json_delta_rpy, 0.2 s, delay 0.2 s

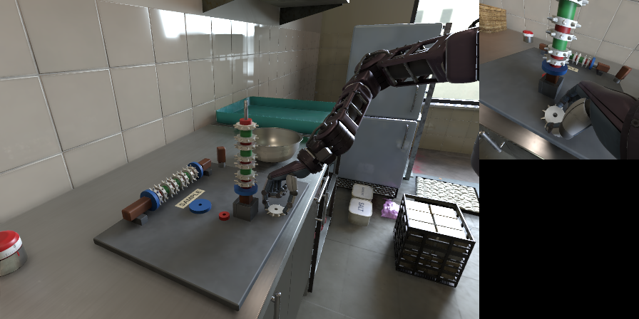R 415 -104 28, 2 46 -89, 100 -4 0, 18, tips 13 17 104, 13 60 105, 5 37 59, -8 34 53, -18 33 48. Base. Camera 284 401 372, 37 -84 -40, -92 -40 -1

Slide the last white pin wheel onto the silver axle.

{"arm": {"position": {"x": 8.5, "y": -13.7, "z": 37.3}, "rotation": {"roll": 0.0, "pitch": 0.0, "yaw": 3.0}, "grip": 0.04, "little": {"little_x": -0.1, "little_y": 0.1, "little_z": -1.1}}}
